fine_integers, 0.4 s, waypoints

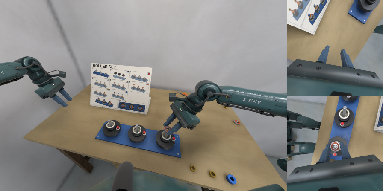R 332 -156 128, -4 50 -86, 100 6 -1, 30. L 563 336 146, -3 -27 -96, -100 9 0, 38. Base. Camera 115 -14 491, 78 -12 -61, -16 -99 0
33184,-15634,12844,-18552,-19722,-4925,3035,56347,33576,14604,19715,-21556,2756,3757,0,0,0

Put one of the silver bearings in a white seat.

33134,-15614,11957,-18547,-19722,-4922,40,56354,33574,14605,19703,-21559,2741,3757,-2,-10,-2
